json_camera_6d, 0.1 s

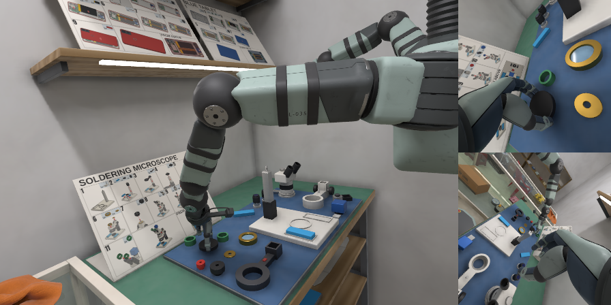R 273 -127 965, 11 98 17, -71 20 -68, 27, tips 13 12 104, 13 66 105, 5 36 62, -8 34 55. L -62 265 760, 11 98 17, 8 17 -98, 51, tips 13 -7 105, 20 -71 105, 5 -71 105, -9 -34 53. Base. Camera 420, -11 -98 -18
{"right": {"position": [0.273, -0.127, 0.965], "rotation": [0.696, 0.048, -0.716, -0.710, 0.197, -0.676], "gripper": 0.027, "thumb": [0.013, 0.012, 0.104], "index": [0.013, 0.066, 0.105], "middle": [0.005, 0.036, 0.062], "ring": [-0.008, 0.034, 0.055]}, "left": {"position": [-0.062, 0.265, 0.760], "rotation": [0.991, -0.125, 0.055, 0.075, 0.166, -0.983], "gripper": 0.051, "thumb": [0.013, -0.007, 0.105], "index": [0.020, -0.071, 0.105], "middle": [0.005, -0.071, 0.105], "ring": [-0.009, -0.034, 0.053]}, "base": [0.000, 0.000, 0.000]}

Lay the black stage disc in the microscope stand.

{"right": {"position": [0.273, -0.127, 0.965], "rotation": [0.696, 0.048, -0.716, -0.710, 0.197, -0.677], "gripper": 0.027, "thumb": [0.013, 0.012, 0.104], "index": [0.013, 0.066, 0.105], "middle": [0.005, 0.036, 0.062], "ring": [-0.008, 0.034, 0.055]}, "left": {"position": [-0.050, 0.240, 0.758], "rotation": [0.992, -0.123, 0.037, 0.058, 0.167, -0.984], "gripper": 0.036, "thumb": [0.014, -0.029, 0.102], "index": [0.019, -0.059, 0.104], "middle": [0.005, -0.059, 0.103], "ring": [-0.009, -0.034, 0.051]}, "base": [0.000, 0.000, 0.000]}
